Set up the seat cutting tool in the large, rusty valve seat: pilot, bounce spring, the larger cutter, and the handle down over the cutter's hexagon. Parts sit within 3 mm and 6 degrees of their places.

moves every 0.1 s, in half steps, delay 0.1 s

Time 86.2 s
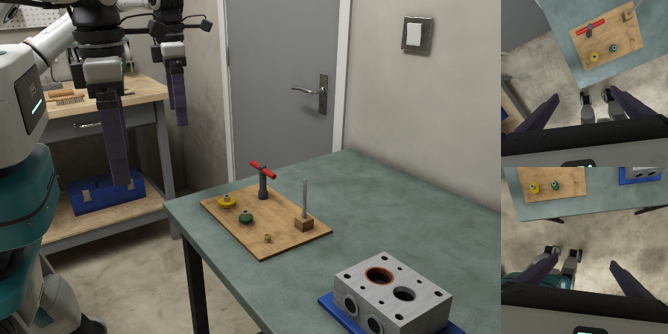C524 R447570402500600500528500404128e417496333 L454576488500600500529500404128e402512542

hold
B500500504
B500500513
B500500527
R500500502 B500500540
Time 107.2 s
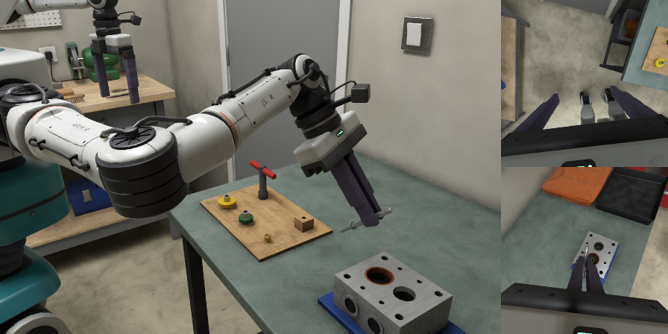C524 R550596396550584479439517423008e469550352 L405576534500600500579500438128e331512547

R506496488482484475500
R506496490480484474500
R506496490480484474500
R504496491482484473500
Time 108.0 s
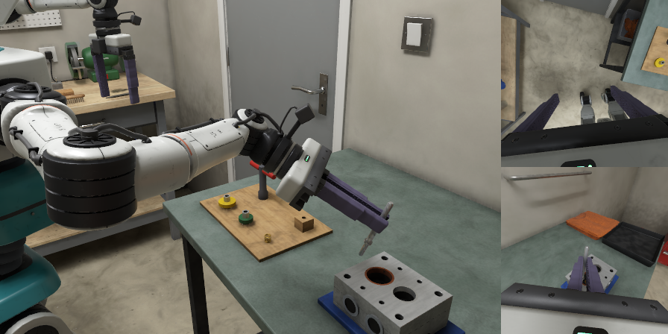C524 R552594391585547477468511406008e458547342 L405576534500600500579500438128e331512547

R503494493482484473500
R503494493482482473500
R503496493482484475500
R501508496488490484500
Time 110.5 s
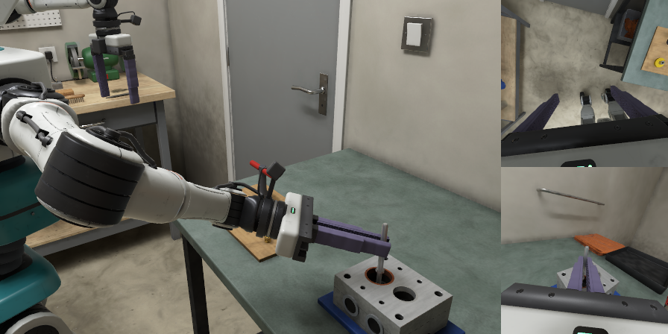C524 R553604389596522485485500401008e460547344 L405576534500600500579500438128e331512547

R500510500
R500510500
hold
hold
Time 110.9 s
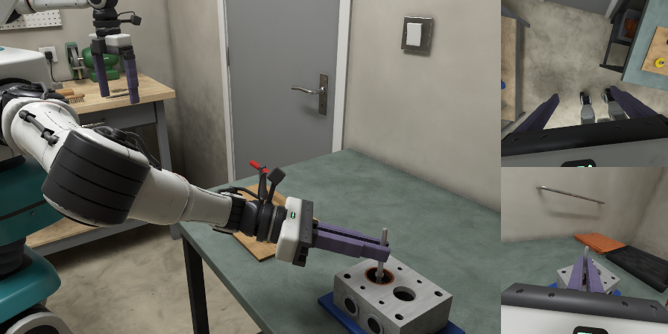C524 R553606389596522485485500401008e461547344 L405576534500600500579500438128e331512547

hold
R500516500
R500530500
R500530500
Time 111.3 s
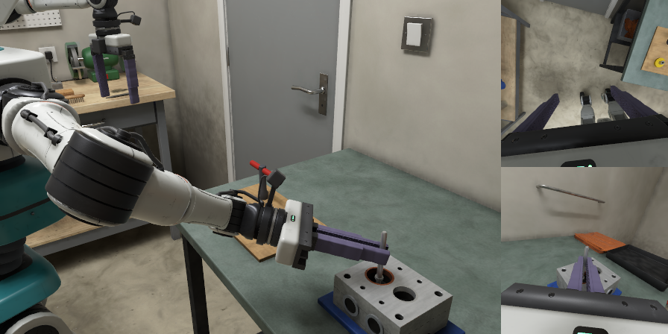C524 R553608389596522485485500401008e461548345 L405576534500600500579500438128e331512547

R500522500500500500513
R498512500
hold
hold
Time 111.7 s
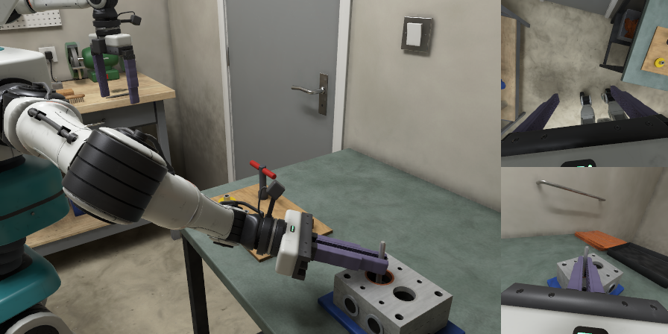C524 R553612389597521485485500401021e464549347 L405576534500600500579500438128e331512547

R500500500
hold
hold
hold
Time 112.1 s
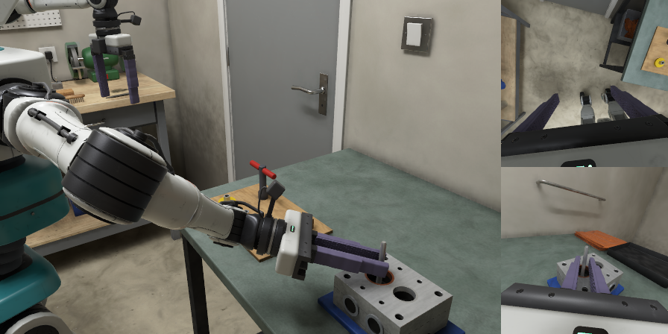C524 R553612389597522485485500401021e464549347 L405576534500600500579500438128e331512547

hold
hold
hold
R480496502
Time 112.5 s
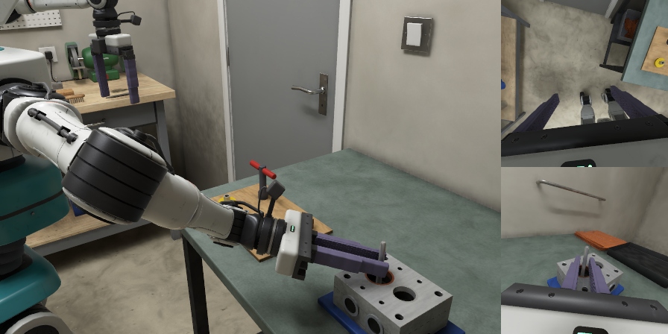C524 R553612389597522485485500401021e464549347 L405576534500600500579500438128e331512547

R458490505
R450484507
R455480508500500502509
R468488511497496515500
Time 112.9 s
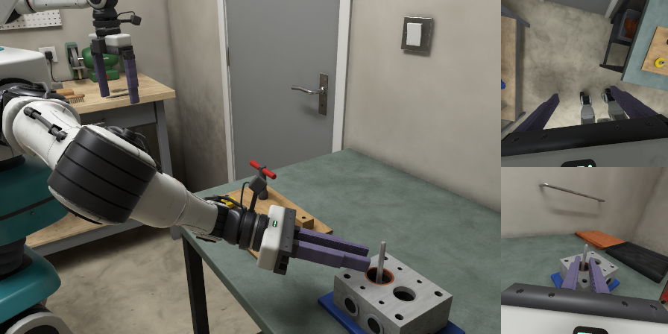C524 R544609391596522485485500401021e461547344 L405576534500600500579500438128e331512547

R481498517496490526500
R486502522494486530500
R485502524493484532500
R479504535493484532500
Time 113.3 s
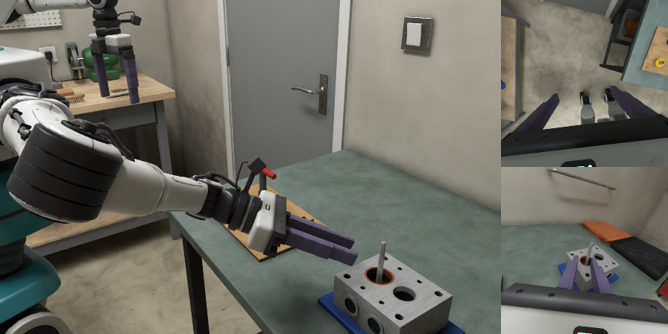C524 R540609395590542492495493400030e454543340 L405576534500600500579500438128e331512547

R471506545495486532500
R468506550495486532500
R466508551495486532500
R465508553493486532500e518510508
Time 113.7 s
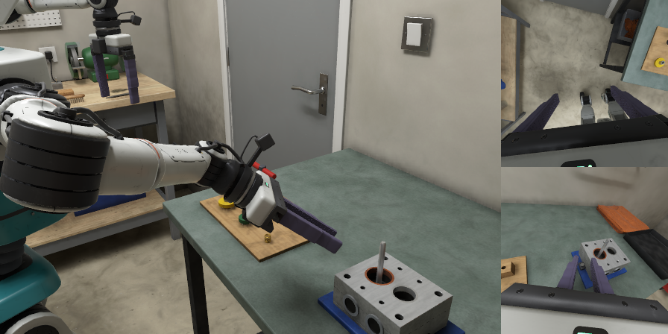C524 R533610405578562499508489401030e454541341 L405576534500600500579500438128e331512547

R463508553493486532500e526512515
R463508553495486534500
R461508554495486534500
R461506556493486532500
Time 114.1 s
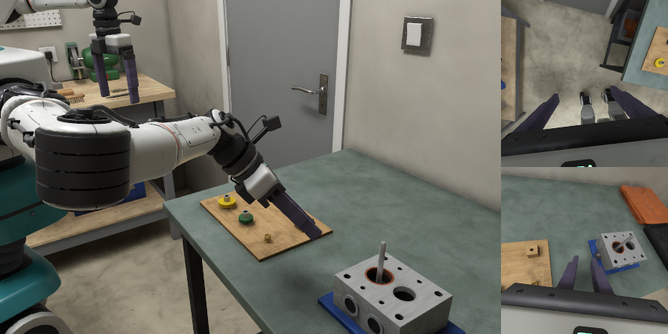C524 R526612415563578503520488403030e459543343 L405576534500600500579500438128e331512547

R461506554493486532500
R460506552495486532500
R460506550495486532500
R462504552493486532500
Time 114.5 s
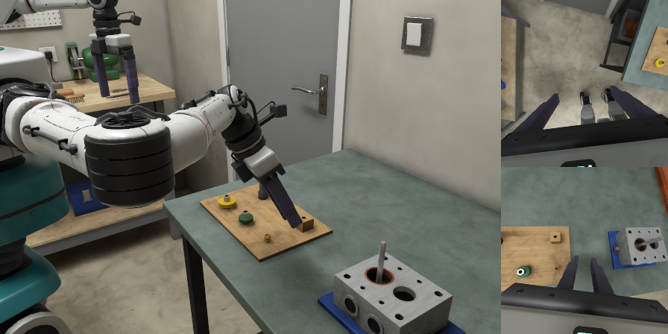C524 R516613428539592504534490407030e470547353 L405576534500600500579500438128e331512547

R464504549493486532500
R466508540493486532500
R470512531495486532500
R475514526495486532500
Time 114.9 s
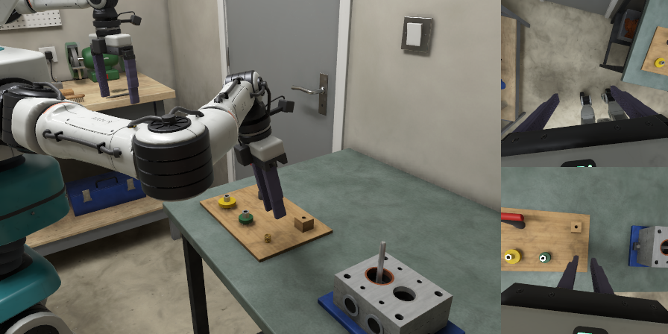C524 R509614437515599502546495411030e479551363 L405576534500600500579500438128e331512547

R479518523494488530500
R487536513496492519500
R495554503
R500552500
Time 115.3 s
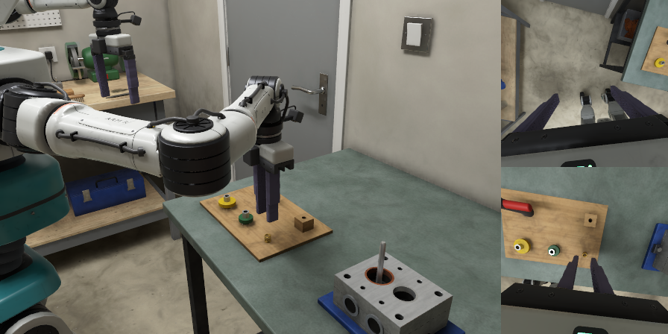C524 R506620441500600500552500415030e482553369 L405577534500600500579500438128e331512547

R500538500
R502520500
R500506500
hold
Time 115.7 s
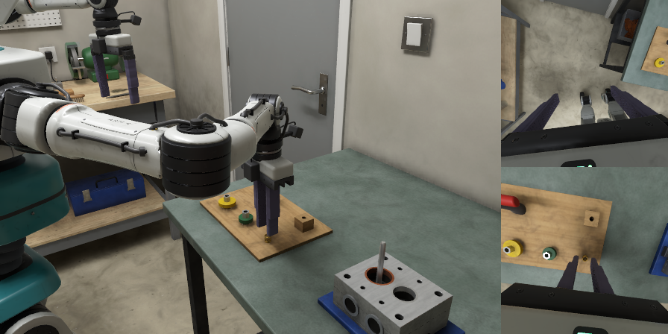C524 R506627441500600500552500415030e482554369 L405576534500600500579500438128e331512547

hold
hold
R502512498
R502522498
R500524498
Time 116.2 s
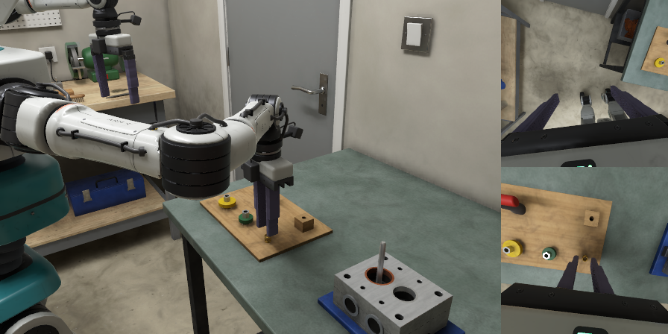C524 R506629440500600500552500415030e482554369 L405576534500600500579500438128e331512547

R500518500
R500510500
hold
hold
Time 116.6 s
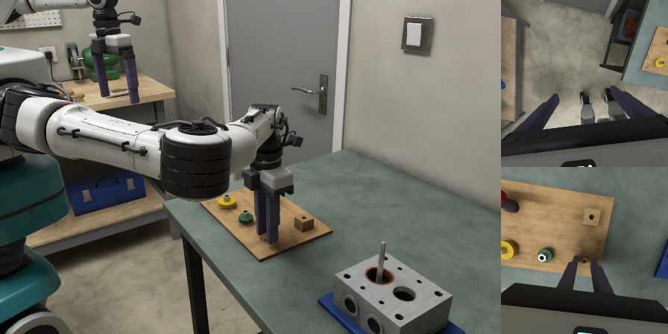C524 R506632440500600500552500415030e482555369 L405576534500600500579500438128e331512547

R500500500500500500470
hold
hold
hold
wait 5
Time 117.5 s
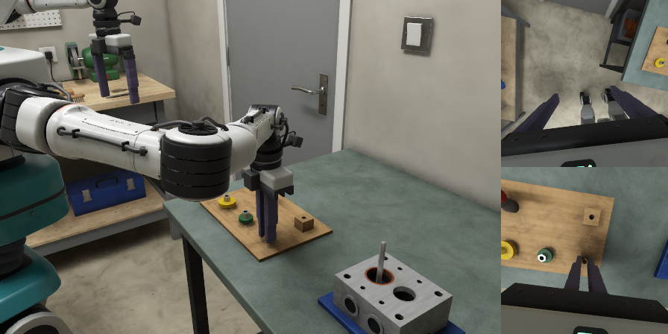C524 R506632440500600500552500415014e482555369 L405576534500600500579500438128e331512547

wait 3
R500478500
R503454497
R516434482
R531424464
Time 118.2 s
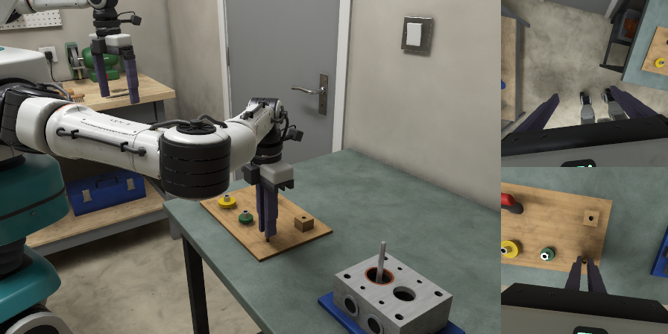C524 R506627440500600500552500414014e482554369 L405576534500600500579500438128e331512547

R545428447
R555438436
R562448431
R566454428
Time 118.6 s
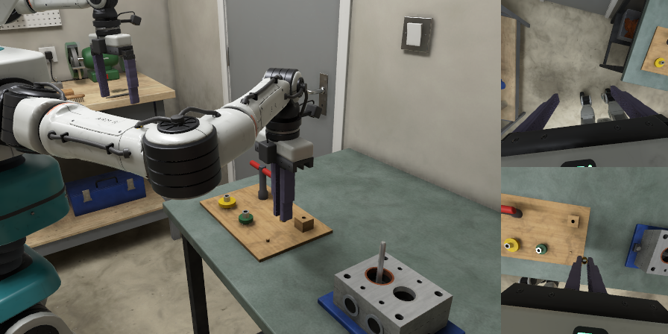C524 R517611428500600501552501415014e478550362 L405576534500600500579500438128e331512547

R567458425
R569460425
R569462423
R569466423
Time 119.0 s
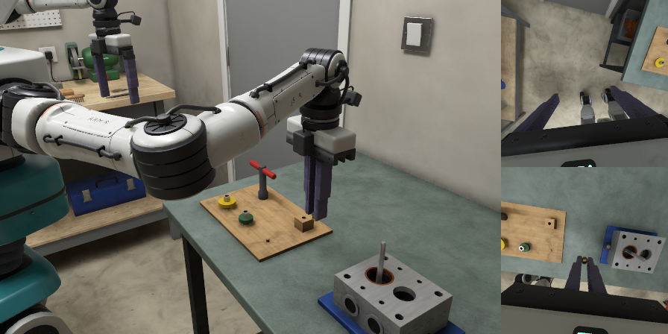C524 R532601411499600501552501415014e477549361 L405576534500600500579500438128e331512547

R569468423
R568470427
R557482436
R546494451
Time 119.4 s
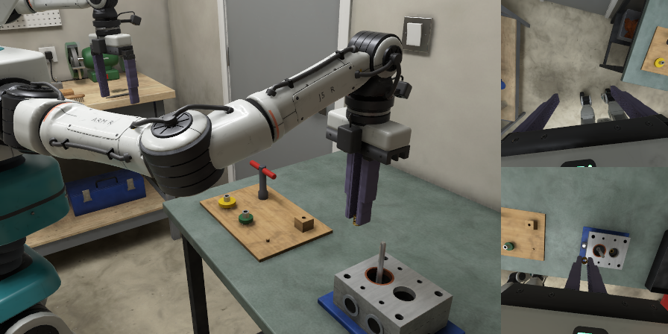C524 R544595397499600501552502415014e480550365 L405576534500600500579500438128e331512547

R530508471
R514518489
R503516495
hold
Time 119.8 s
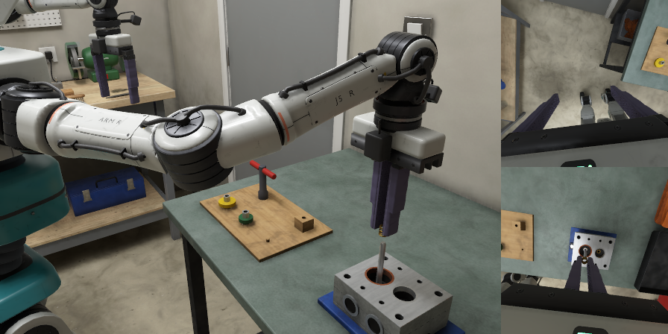C524 R551597389500600500552500415014e482550369 L405576534500600500579500438128e331512547

R500500500
hold
hold
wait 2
R502504502
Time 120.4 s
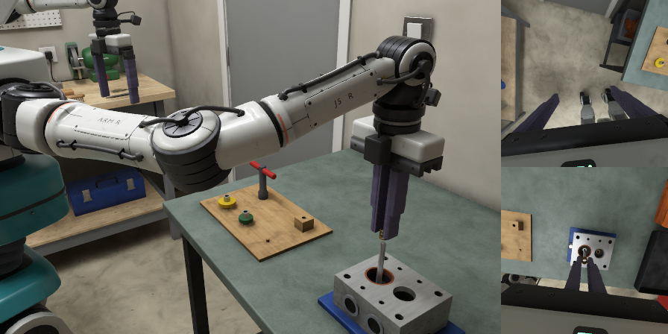C524 R551597389500600500552500415014e482550368 L405576534500600500579500438128e331512547

R502510502
R500512500
R500512498
R500510500
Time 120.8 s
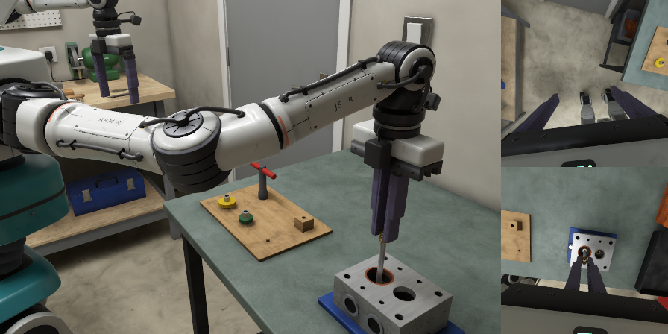C524 R551599389500600500552500414014e482551368 L405576534500600500579500438128e331512547

R500510502
hold
R500502500
hold
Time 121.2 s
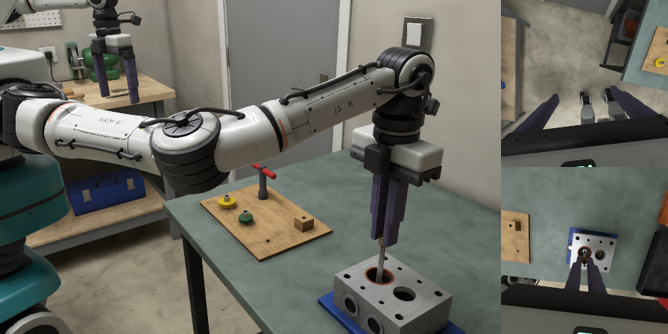C524 R551601389500600500552500415014e481551368 L405576534500600500579500438128e331512547

hold
R500524500
R500550500
R500566500
R500566500
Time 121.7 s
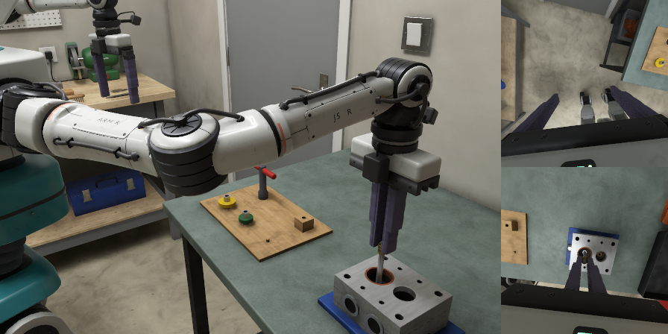C524 R551606389500600500552500415014e481551367 L405576534500600500579500438128e331512547

R500552500
R500532500500500500513
R500514500
R500504500
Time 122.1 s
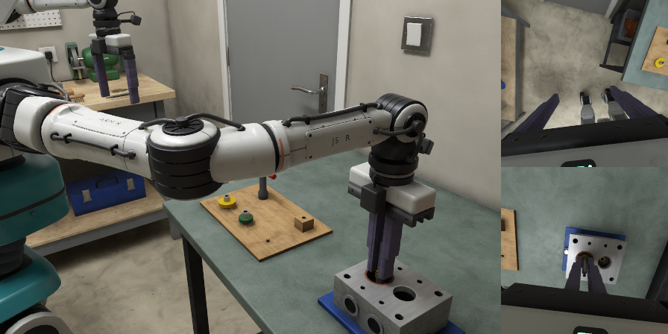C524 R551617389500600500552500414014e480552366 L405576534500600500579500438128e331512547

hold
hold
hold
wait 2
R500478500
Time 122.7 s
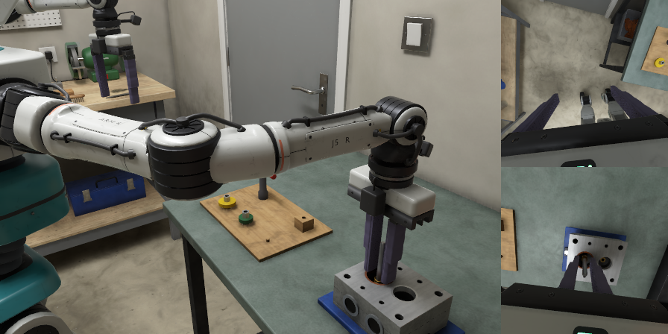C524 R551618389500600500552500414027e480552365 L405576534500600500579500438128e331512547

R500452500
R500424500
R498406502500500500505
R492408510
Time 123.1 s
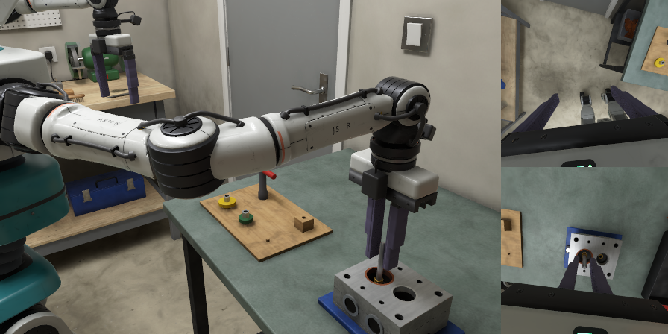C524 R551605389500600500552500415027e481551367 L405576534500600500579500438128e331512547

R481422523
R462454550
R447484573
R436508582
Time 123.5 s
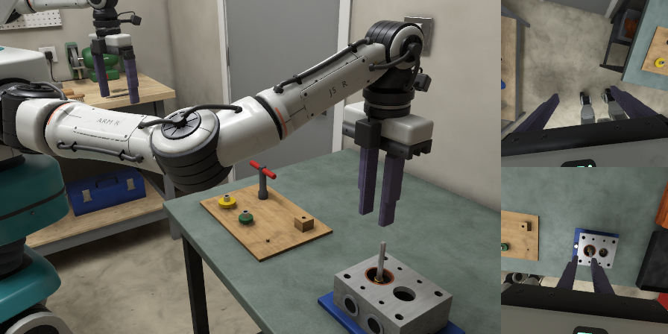C524 R547592395500600500552500414032e481550368 L405576534500600500579500438128e331512547

R433522585
R433528587
R433530587
R433530587
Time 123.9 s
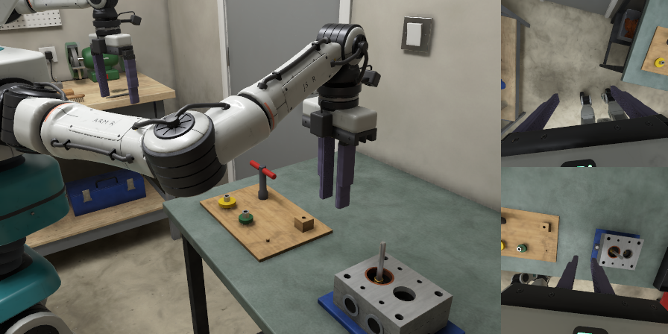C524 R531595415501600499552499414032e480551365 L405576534500600500579500438128e331512547

R433528587
R434528589
R433528587e519510531
R433528587e519510539
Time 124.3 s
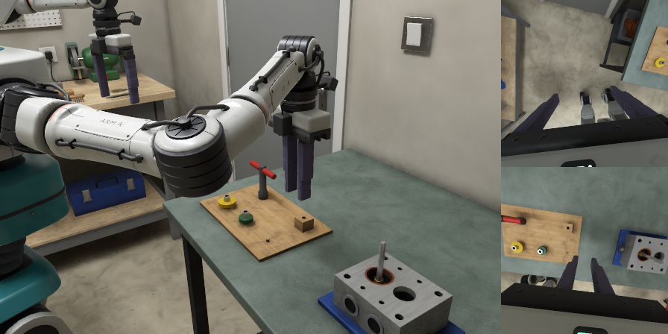C524 R519601432501600499552499414032e482553369 L405576534500600500579500438128e331512547

R435526586
R435528584
R435528586
R435526586
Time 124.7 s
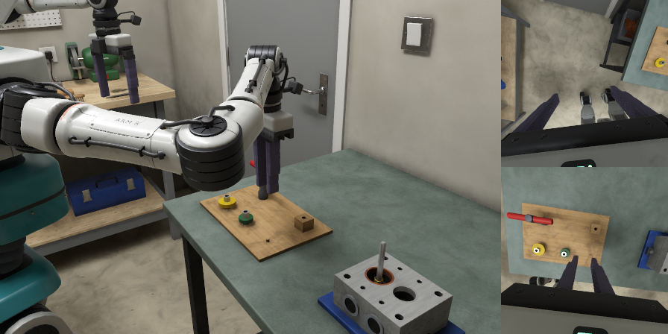C524 R504607451500600499552499414032e487556380 L405576534500600500579500438128e331512547

R435526584
R435530584e511522577
R438532582e507520576
R448538569e502522563
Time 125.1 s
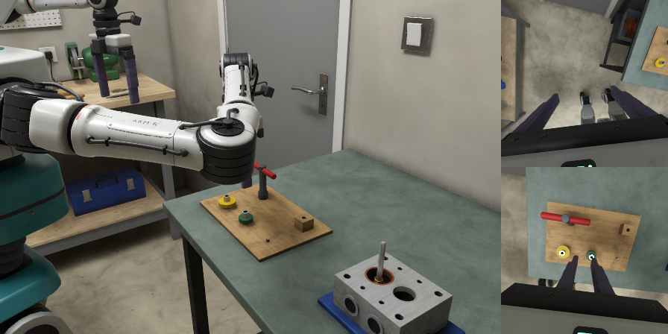C524 R490613469500600499552499414032e490562396 L405576534500600500579500438128e331512547

R459542554
R478540530
R492534510
R500520500
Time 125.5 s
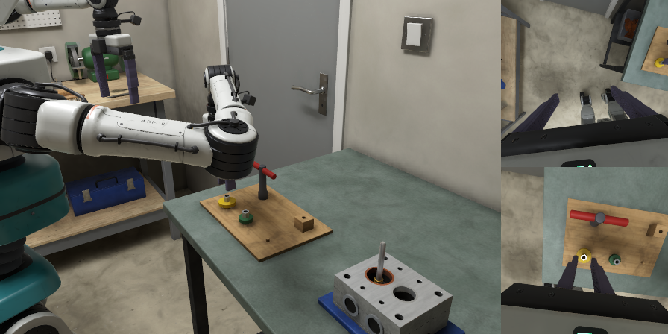C524 R481621481500600499552499414032e490566408 L405576534500600500579500438128e331512547

hold
hold
hold
hold
R500514500
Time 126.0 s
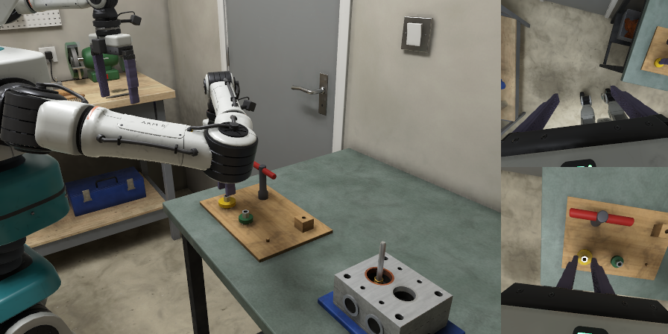C524 R481624481500600500552500414032e490567407 L405576534500600500579500438128e331512547

R500528500
R500530498
R500522500
R500512500
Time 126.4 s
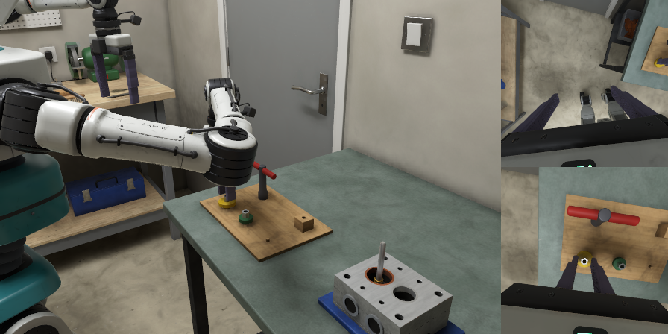C524 R481628481500600500552500414032e489569407 L405576534500600500579500438128e331512547

hold
hold
R500500500500500500468
hold
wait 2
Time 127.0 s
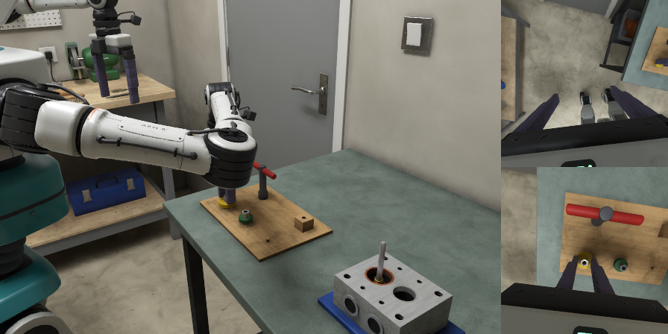C524 R481630481500600500552500414032e489570407 L405576534500600500579500438128e331512547

hold
hold
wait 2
R500478500
R503456495
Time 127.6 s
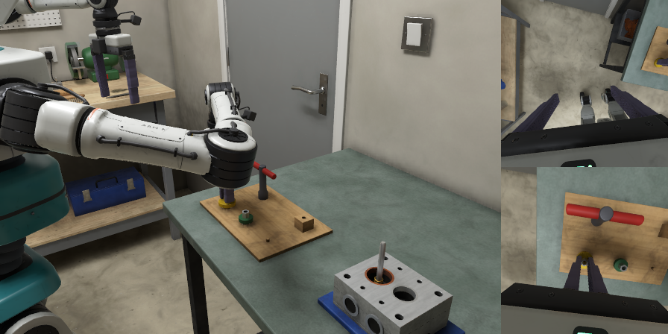C524 R481629481500600500552500415016e489569407 L405577534500600500579500438128e331512547

R518438478
R533432456
R548438438
R555452426
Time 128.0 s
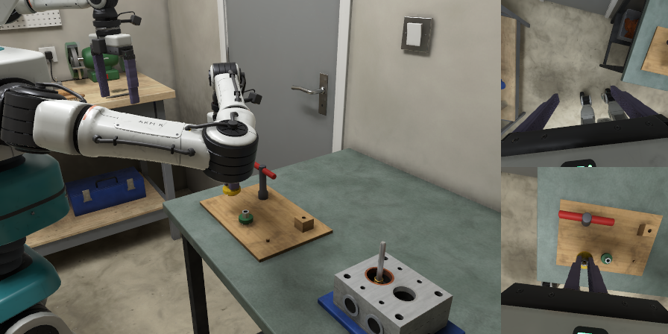C524 R488615472500600500552500414016e490563399 L405576534500600500579500438128e331512547

R558460421
R560466421
R562470420
R562474418
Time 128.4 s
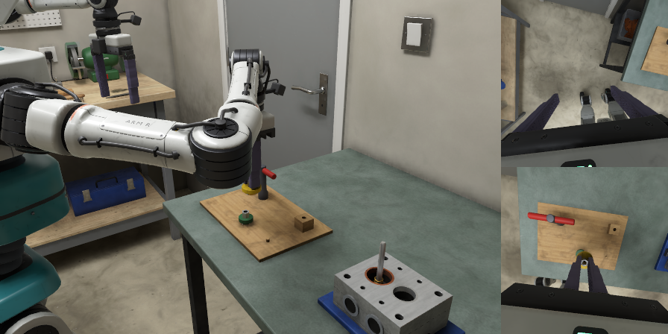C524 R501608455500600500552500415016e488558383 L405576534500600500579500438128e331512547

R564474418
R562474418
R562474418
R564476418
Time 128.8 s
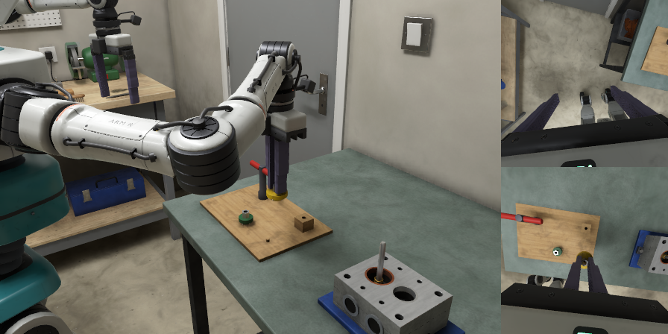C524 R515602437499600500552500415016e483553371 L405576534500600500579500438128e331512547

R564474418
R562474418
R562474418
R564474418
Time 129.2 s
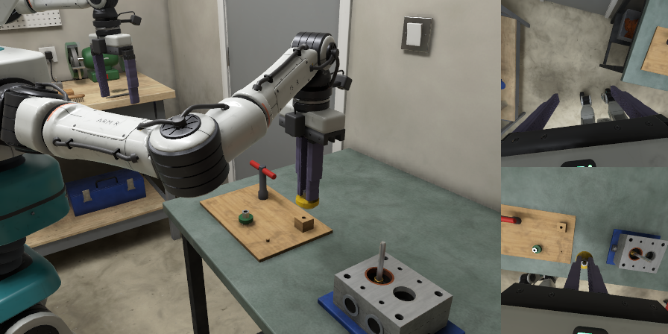C524 R528597419499600500552501415016e480551366 L405576534500600500579500438128e331512547

R564476418500502498500
R562478418
R564480420
R562484422
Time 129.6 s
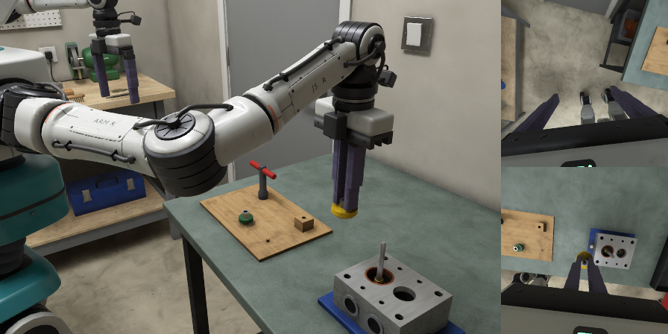C524 R540592403499600501551501414016e480550365 L405576534500600500579500438128e331512547

R553494433
R541502448
R524512470
R510518490
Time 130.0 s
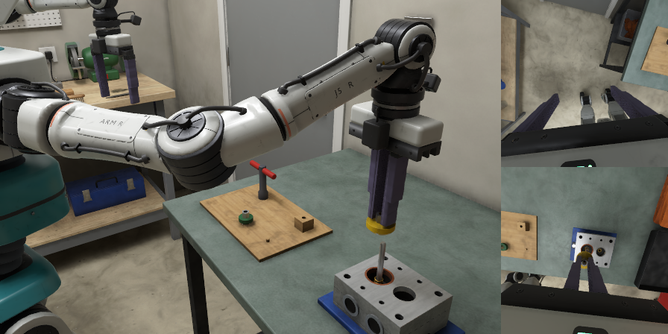C524 R550592390499600501551501414016e483551370 L405576534500600500579500438128e331512547

R503512497
hold
R500500502
hold
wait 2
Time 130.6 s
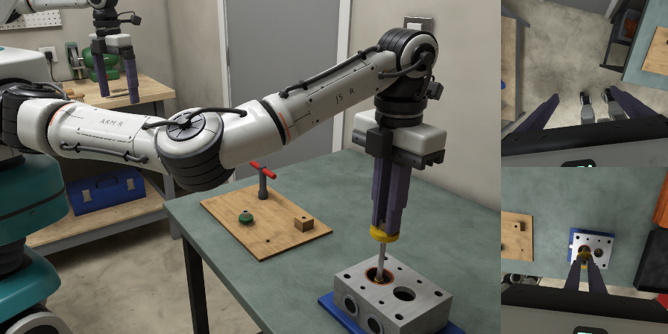C524 R551594389500600500551500414016e483551370 L405576534500600500579500438128e331512547

R500500500
R500504500
R498508500
R498510500
R500508500
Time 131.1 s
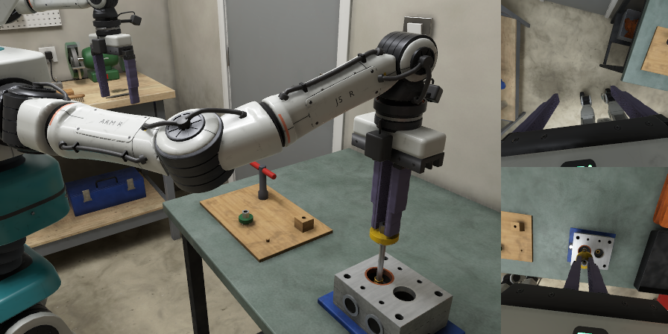C524 R551596389500600500551500414016e482551370 L405576534500600500579500438128e331512547

R500506500
R500508500
R500508500
hold
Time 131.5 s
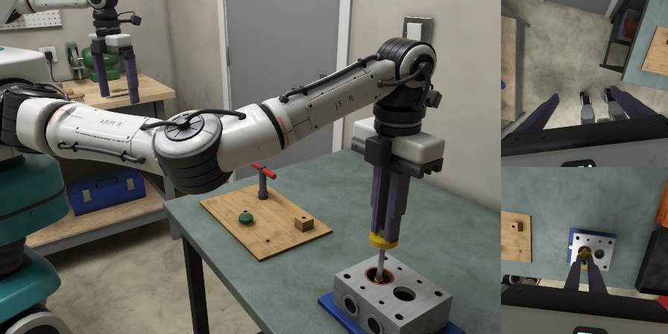C524 R551598389500600500551500414016e482551369 L405576534500600500579500438128e331512547

R500500500
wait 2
R498522500
R498548500
R500562498
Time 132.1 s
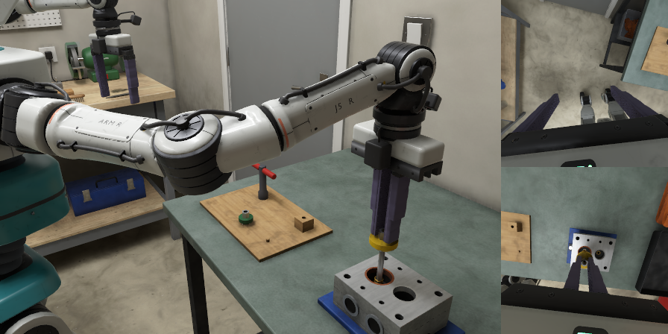C524 R551602389500600500551500414016e481552367 L405576534500600500579500438128e331512547

R500564500
R500550500
R500530500500500500513
R500512500
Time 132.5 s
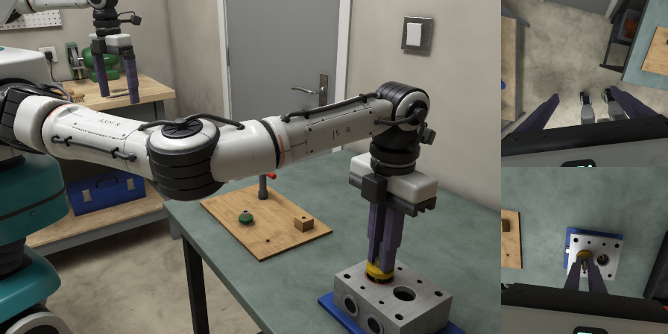C524 R551613389500600500551500414016e480552366 L405576534500600500579500438128e331512547

hold
hold
hold
hold
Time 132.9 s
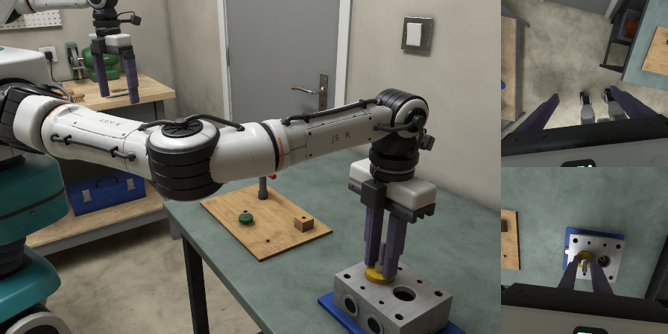C524 R551615389500600500551500414029e480552366 L405576534500600500579500438128e331512547

R500478500
R500452500
R500426502
R497412505500502500509
